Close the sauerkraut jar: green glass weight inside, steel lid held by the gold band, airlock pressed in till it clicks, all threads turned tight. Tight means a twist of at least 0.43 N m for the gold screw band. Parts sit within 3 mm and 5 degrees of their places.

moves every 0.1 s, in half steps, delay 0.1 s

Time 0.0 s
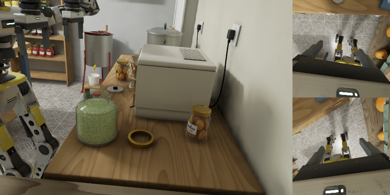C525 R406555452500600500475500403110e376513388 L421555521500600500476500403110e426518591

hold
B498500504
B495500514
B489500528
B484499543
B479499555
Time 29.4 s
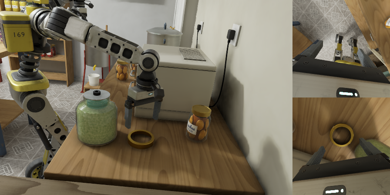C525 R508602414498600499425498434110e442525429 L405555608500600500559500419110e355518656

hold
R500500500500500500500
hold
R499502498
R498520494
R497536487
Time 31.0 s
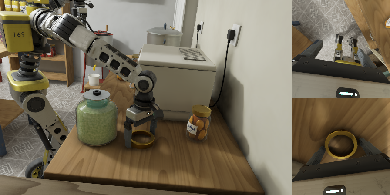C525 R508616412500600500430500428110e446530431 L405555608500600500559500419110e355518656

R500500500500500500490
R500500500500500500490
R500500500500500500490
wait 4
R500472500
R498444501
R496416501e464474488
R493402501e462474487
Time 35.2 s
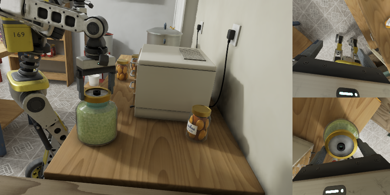C525 R469579417500600500418500443094e399511426 L405555608500600500559500419110e355518656

R500504500500610500500
R500504500500612500500
R500504500500612500500e508476509
R500504500500612500500
R500504500500612500500
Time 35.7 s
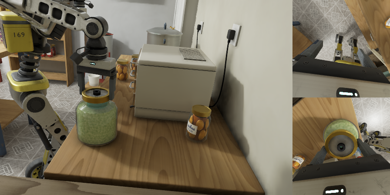C525 R469579417500600500406500535094e401505428 L405555608500600500559500419110e355518656

R500504500500612500500
R500504500500612500500
R500504500500612500500
R500504500500612500500e519472518
R500504500500612500500
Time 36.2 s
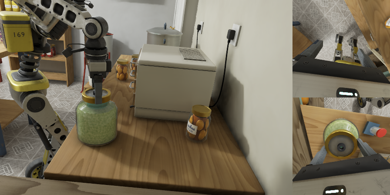C525 R469579417500600500480500598094e404496432 L405555608500600500559500419110e355518656

R500504500500612500500
R500504500500612500500
R500504500500612500500
R500504500501612502500
R500504500501612502500
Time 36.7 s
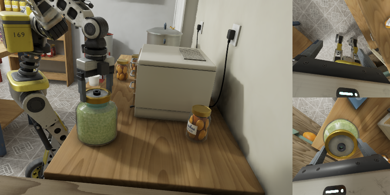C525 R469580417501600500573500569094e411488439 L405555608500600500559500419110e355518656

R500504500500612500500e535476528
R500504500500612500500
R500504500500612500500
R500504500500612500500
R500504500500612500500
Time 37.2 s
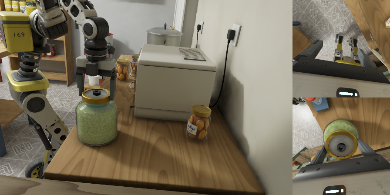C525 R469580417500600500597500474094e420481447 L405555608500600500559500419110e355518656

R500504500500612500500
R500504500500608500500e544492532
R502504499498590501500
R502504499498568501500
R502504499500538500500
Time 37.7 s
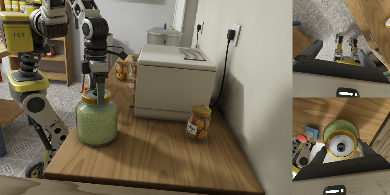C525 R469580417500600500535500406094e431478456 L405555608500600500559500419110e355519656

R502504499500514500500
hold
hold
R500502500500500500516e482502484
R500500500e469504474
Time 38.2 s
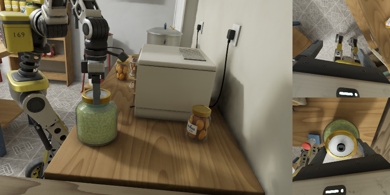C525 R469580417500600500519500402094e433478457 L405555608500600500559500419110e355519656

Re476504480
R500498500500496500500
R500498500500474500500
R502500499500448500500
R500500500500438500500
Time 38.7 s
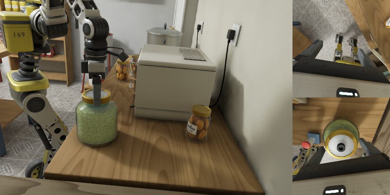C525 R469580417500600500527500404110e428478453 L405555608500600500559500419110e355518656

R500500500500438500500
R500500500500438500500
R500500500500438500500
R500500500500440500500
R500500500500446500460e476514480
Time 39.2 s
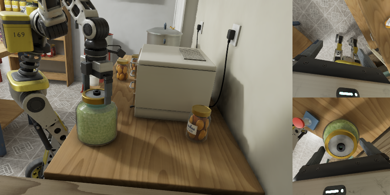C525 R469580416500600500575500434110e422480448 L405555608500600500559500419110e355518656

R500500500500466500460
R500500500500488500460
R500500500500500500490
R500500500500506500490
R500502500500528500490
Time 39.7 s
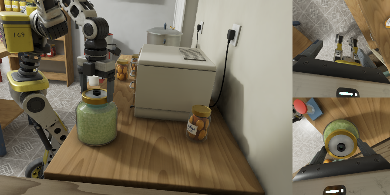C525 R469580417500600500590500456094e418482445 L405555608500600500559500419110e355519656

R500502500500552500500
R500504500500566500500
R500504500500570500500
R500506500500570500500
R500506500498568501500
